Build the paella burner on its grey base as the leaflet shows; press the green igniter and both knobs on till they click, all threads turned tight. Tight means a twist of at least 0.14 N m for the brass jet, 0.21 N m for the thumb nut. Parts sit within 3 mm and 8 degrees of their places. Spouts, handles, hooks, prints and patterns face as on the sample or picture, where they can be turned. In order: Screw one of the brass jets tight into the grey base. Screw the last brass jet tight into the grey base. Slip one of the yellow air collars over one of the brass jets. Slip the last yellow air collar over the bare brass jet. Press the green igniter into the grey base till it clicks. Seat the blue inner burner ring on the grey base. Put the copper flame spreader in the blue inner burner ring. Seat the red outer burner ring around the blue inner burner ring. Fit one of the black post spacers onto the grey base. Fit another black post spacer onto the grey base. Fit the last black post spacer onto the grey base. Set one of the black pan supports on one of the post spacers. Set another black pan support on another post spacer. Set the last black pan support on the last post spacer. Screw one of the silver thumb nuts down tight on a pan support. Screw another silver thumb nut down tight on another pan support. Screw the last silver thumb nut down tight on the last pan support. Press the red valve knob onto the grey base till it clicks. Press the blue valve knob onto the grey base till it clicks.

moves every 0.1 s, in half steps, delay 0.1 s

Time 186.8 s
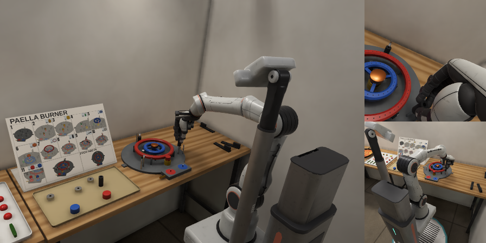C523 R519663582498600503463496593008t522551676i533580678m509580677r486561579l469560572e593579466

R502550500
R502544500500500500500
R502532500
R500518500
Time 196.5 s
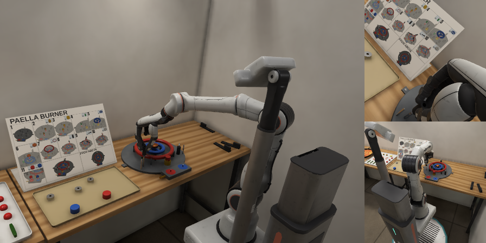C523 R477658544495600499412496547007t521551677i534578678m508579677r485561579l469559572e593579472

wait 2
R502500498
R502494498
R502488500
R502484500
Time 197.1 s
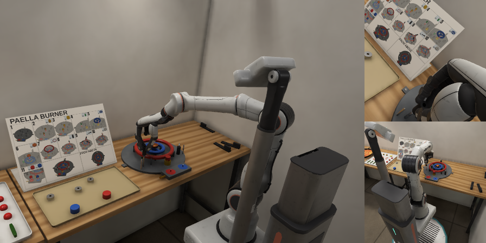C523 R477658544495600499412496548007t521551676i534578679m508580677r485561579l469559572e593579472

hold
R500496500
hold
hold
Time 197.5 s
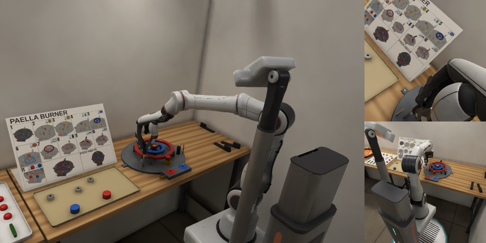C523 R477656544495600499412496547007t521551676i534578679m508580677r485561579l469559572e593579472

R502504500498500502500
R502510500
R502514502498500502500
R500514502
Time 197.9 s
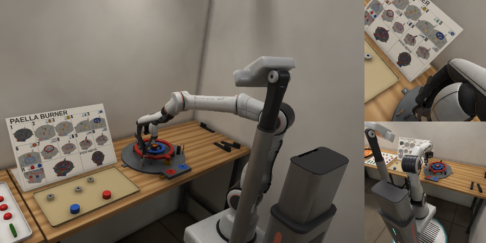C523 R477657544494600498412496547007t521551676i534578679m508580677r485561579l469559572e593579472

R502508500
hold
R502498500500500500500
hold
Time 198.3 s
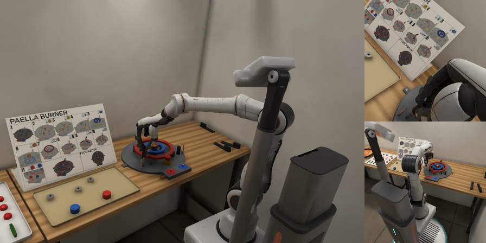C523 R477659544494600497412496547007t521551676i534578679m508580677r485561579l469559572e593579472

R500500500
R500508500
R502522500
R502538502
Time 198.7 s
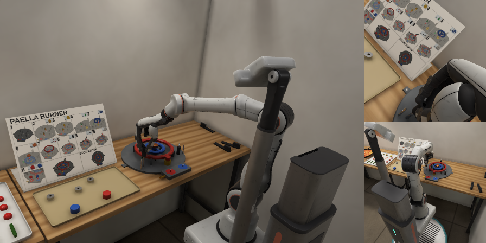C523 R476661544494600497412496547007t521551676i534578679m508580677r485561579l469559572e592579472

R502548500
R502550500
R502546500
R502534502
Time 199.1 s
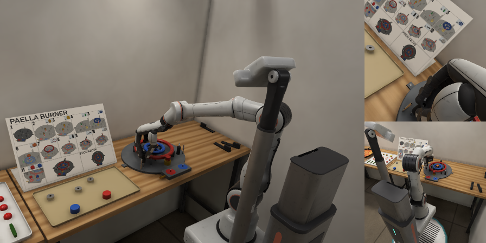C523 R477670544494600497412496547007t521551677i534578679m508580677r485561579l469559572e590578474

R502520500
R500506500
hold
Rt502518494i497489496m500494498
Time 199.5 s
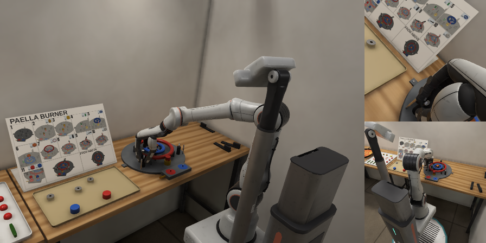C523 R477675544494600497412496548007t521550677i534578678m509580677r485561579l469559572e589578475

hold
Rt502514496i498491497m500496499
Rt501505499i499497499m500498499
Rt500499500i500501500m500500499
Rt500499500m500501500
R502498500t500499500i500502500m500502500
R502498500t500498500i500502500m500503500
Rt500495500i500507500m500506500r500499502l500499502
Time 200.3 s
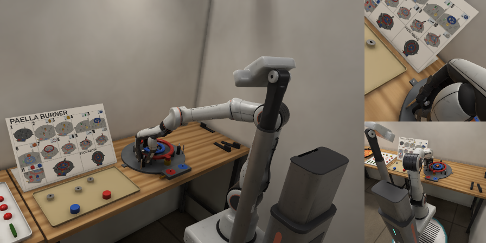C523 R477674544494600497412496547012t521548677i534580679m509582677r485561579l469559572e589578474

Rt500492499i499512499m500510500
Rt500495499i499509499m500507500r500497508l501497507
Rt500498500r500498505l501499504
Rr501496506l501498507
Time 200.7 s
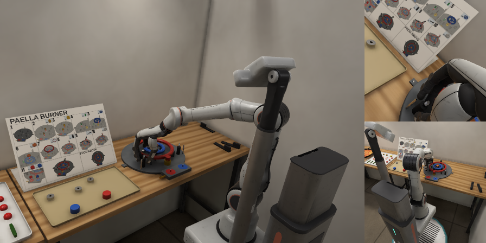C523 R476674544494600497412496547028t521541676i534590678m509591677r486559583l469558575e589578474

Rr501498505l501499506
R502488500m500500501r500498504
R502476500r500500503
R502456502r500501502l500500501
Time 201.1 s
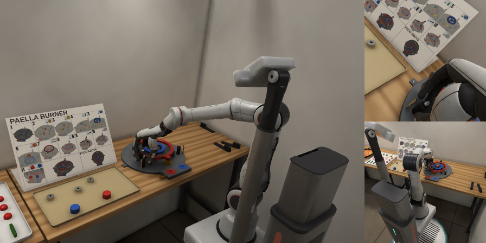C523 R477674544494600497412496547028t521541677i533591678m509591677r486556591l470556583e589578474

R500446500r500501502
R500452500
R502468500r499501501
R502486500
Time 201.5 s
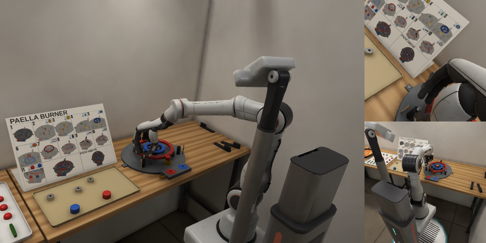C523 R476663544494600498412496548028t521541677i533591678m509591678r486557593l469556584e592579472

hold
Rr500500501
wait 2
Rt500494501i500508502m500495496
Rt500477503i497527504m499479479
